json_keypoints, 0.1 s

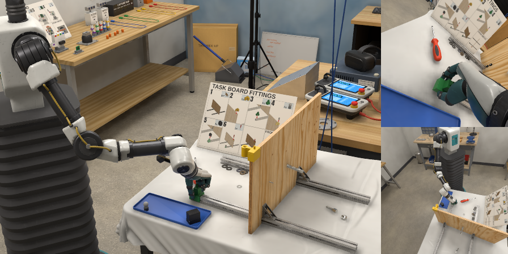R 489 -347 779, 1 0 -100, 81 59 1, 28, tips 16 26 124, 25 69 125, 7 69 125, -10 42 56, -22 41 51. Base. Camera -103 -1890 1853, 32 84 -44, 93 -37 -3
{"arm": {"points": [487.8, -347.5, 898.6, 469.2, -361.2, 778.4, 507.9, -333.3, 778.7], "thumb": [15.8, 26.1, 124.2], "index": [24.7, 68.8, 125.2], "middle": [6.5, 69.0, 125.0], "ring": [-10.3, 42.0, 56.2], "little": [-21.8, 41.5, 51.1]}, "base": [0.0, 0.0, 0.000]}

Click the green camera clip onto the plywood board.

{"arm": {"points": [487.1, -348.1, 890.0, 474.2, -357.7, 770.0, 500.9, -338.5, 770.0], "thumb": [20.4, 66.9, 105.1], "index": [21.3, 46.2, 117.3], "middle": [5.3, 48.3, 115.8], "ring": [-10.5, 42.2, 56.0], "little": [-21.3, 41.5, 51.0]}, "base": [0.0, -0.2, 0.000]}
